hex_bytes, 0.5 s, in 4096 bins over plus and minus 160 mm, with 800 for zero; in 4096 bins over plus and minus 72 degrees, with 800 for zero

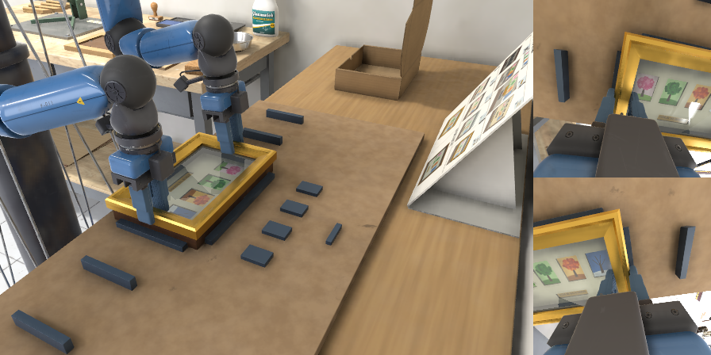R -196 449 595, 0 100 0, -46 0 -89, 27. L -79 450 820, 10 99 -3, -46 2 -89, 27. Base. Camera 515, -1 55 84, 100 2 0

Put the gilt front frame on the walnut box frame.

7FE7FF82F800800800E837FA80182E800800800E7D800800800
